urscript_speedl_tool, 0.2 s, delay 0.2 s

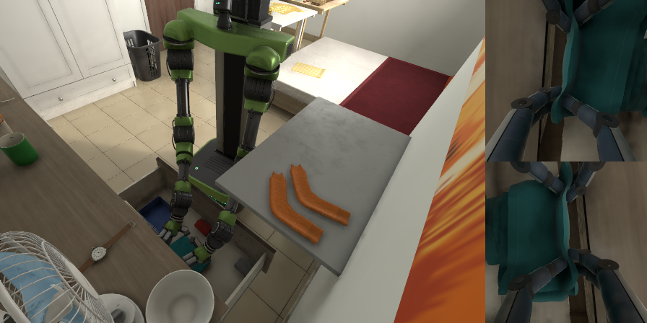R -282 999 396, -33 6 -94, -3 -100 -5, 2, tips 0 -7 142, 12 9 147, -12 16 145. L -193 998 321, -79 7 -61, 4 100 6, 1, tips 0 2 143, 12 -13 149, -12 -19 145. Base. Camera 1487, 5 73 68, 100 -7 0

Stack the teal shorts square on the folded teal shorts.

speedl(in_tool([0.006, -0.026, -0.014, 0.16, 0.00, 0.04]), a=5) # right
rq_move(255) # right
set_thumb([0.000, 0.000, 0.000]) # right
set_index([0.000, 0.000, 0.000]) # right
set_middle([0.000, 0.000, 0.000]) # right
speedl(in_tool([-0.001, 0.028, -0.016, -0.15, 0.00, -0.02]), a=5) # left
rq_move(254) # left
set_thumb([0.000, 0.000, 0.000]) # left
set_index([0.000, 0.000, 0.000]) # left
set_middle([0.000, 0.000, 0.000]) # left
set_base([0.000, 0.000, 0.00])
